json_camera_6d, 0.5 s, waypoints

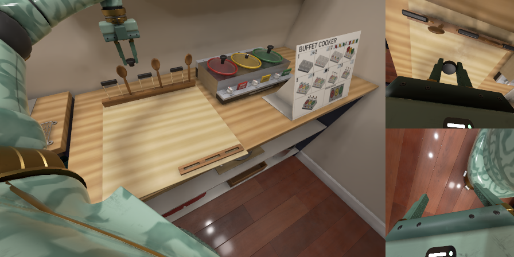R 276 767 532, -13 79 60, -87 -38 32, 110. L -239 -261 528, 2 69 72, 90 -32 28, 31. Base. Head 30 50. Camera 1308, 0 -64 -77
{"right": {"position": [0.276, 0.767, 0.532], "rotation": [-0.476, 0.479, -0.738, -0.870, -0.379, 0.316], "gripper": 0.110}, "left": {"position": [-0.239, -0.261, 0.528], "rotation": [-0.428, -0.649, 0.629, 0.903, -0.323, 0.282], "gripper": 0.031}, "base": [0.000, 0.000, 0.000], "head": [0.525, 0.873]}

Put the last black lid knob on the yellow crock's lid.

{"right": {"position": [0.276, 0.768, 0.532], "rotation": [-0.475, 0.480, -0.737, -0.870, -0.379, 0.314], "gripper": 0.110}, "left": {"position": [-0.239, -0.261, 0.528], "rotation": [-0.426, -0.648, 0.631, 0.904, -0.321, 0.281], "gripper": 0.000}, "base": [0.030, -0.022, 0.000], "head": [0.524, 0.873]}
